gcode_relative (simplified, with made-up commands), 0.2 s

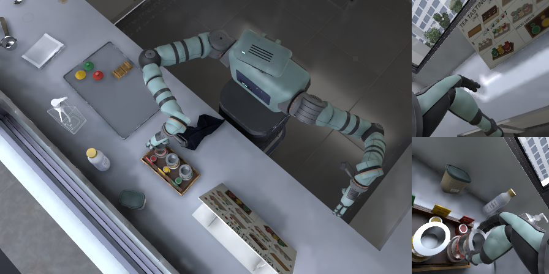R 571 -125 109, 0 0 -100, 87 -50 0, 46, tips 12 10 105, 18 67 105, 4 70 105. L 253 563 145, 0 -1 -100, -94 -34 0, 81, tips 13 10 103, 18 -89 104, 3 -89 105. Base. Camera 781 306 1479, -26 -22 -94, -68 73 2

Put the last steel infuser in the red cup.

T1 G91 G1 X3.1 Y1.3 Z-1.6 A0.0 B0.0 C0.0 S31.9
